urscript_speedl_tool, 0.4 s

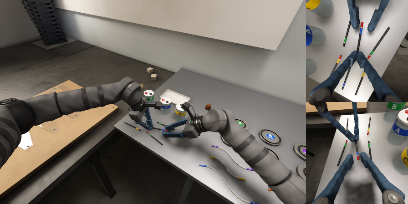R 67 558 436, -69 65 31, 41 0 91, 22. L -17 566 472, 30 95 10, -36 21 -91, 0. Camera 582, 0 66 76, 100 0 0

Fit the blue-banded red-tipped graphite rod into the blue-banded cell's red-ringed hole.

speedl(in_tool([0.003, 0.007, 0.002, 0.04, -0.04, -0.03]), a=5) # right
rq_move(210) # right
speedl(in_tool([0.000, 0.000, 0.000, 0.00, 0.00, 0.00]), a=5) # left
rq_move(255) # left
